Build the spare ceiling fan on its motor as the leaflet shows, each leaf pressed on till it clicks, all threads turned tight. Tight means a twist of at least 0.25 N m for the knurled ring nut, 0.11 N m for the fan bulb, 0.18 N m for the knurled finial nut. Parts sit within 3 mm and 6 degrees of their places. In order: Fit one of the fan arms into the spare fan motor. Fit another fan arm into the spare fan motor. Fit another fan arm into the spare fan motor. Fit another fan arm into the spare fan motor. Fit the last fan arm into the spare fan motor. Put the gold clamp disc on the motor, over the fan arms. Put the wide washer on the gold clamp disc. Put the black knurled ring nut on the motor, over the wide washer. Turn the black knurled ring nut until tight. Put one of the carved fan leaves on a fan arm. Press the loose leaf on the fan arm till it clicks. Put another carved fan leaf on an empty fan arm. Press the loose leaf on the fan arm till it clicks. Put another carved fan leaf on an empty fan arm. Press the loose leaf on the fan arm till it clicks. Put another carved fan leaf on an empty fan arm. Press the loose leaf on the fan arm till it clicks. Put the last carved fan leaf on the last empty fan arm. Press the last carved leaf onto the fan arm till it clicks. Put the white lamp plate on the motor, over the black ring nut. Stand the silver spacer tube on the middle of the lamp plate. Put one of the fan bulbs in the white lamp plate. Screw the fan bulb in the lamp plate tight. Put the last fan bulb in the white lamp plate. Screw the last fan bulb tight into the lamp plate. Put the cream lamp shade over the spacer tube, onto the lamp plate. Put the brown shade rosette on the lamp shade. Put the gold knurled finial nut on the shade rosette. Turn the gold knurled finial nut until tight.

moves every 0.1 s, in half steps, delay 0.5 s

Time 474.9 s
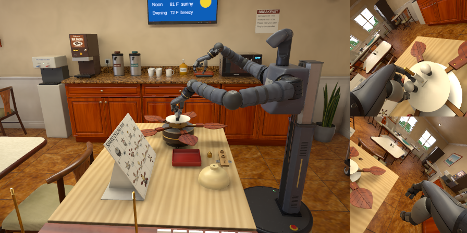C518 R548561711483599502402483508042t515519625i524575625m506575625r490540566l478539560e642552746 L503613613500600502591501458008t496469624i533438625m507455569r490459562l478460556e567570532

Lt503491498i498510498
Lt501488498i500513498
Lt498490499i501512498
Lt498490499i503511498
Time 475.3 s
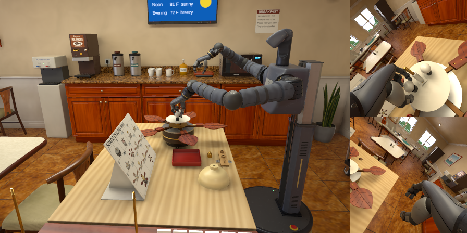C518 R548561711483599502402483508042t515519625i524575625m506575625r490540566l478539560e642552746 L504613613500600502591501458021t510478624i520429626m507455569r490459562l478460556e568571532

L500498500t497490498i504511497
Lt496489498i504511497
Lt496488498i505512497
Lt496487498i505512497
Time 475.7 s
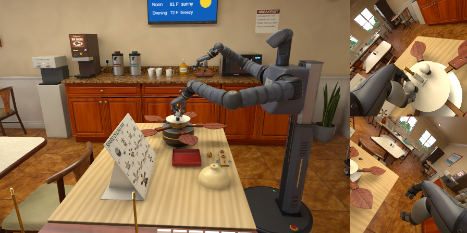C518 R548561711483599502402483508042t515519625i524575625m506575625r490540566l478539560e642552746 L504614613500600502591501458016t515475624i515433625m507455569r490459562l478460556e568571532

Lt497486499i504513497
Lt498486499i502514497
Lt500487499
Lt497499500i503502500
